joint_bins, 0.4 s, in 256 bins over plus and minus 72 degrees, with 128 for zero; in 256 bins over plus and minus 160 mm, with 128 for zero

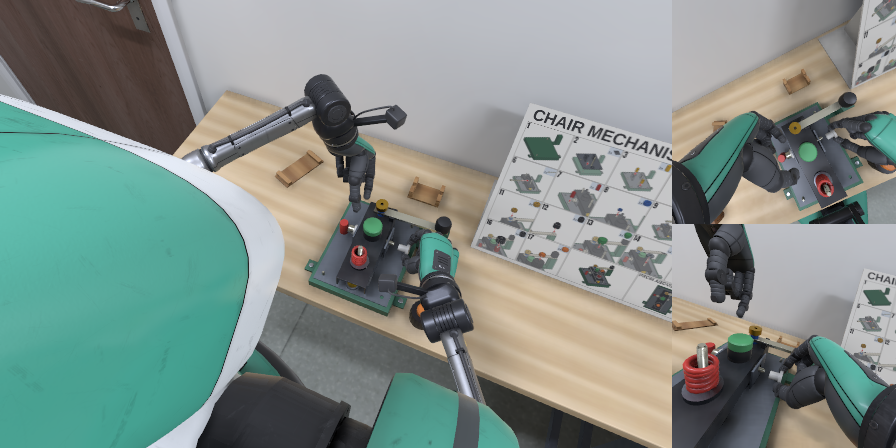R joints 0 31 -32 97 3 -17 53, 474 -103 866, 33 45 -83, 93 0 38, 6, tips 15 32 124, 16 63 125, 7 45 63, -10 43 56, -22 42 51. L joints 45 13 -47 76 43 -87 49, 491 6 955, -48 -26 -84, -87 0 50, 28, tips 15 -17 124, 15 -77 125, 6 -43 74, -10 -40 66, -21 -39 60. Torso joints 397. Base. Camera 9 -166 1664, 49 23 -84, 41 -91 -1

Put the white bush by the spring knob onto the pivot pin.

125 122 132 127 125 129 129 0 128 128 128 128 128 128 128 128 128 128 128 128 128 128 128 128 128 128 128 128 128 128 76 128 128 128 128 128 128 128 128 128 128 128 128 128 128 128 128 128 128 128
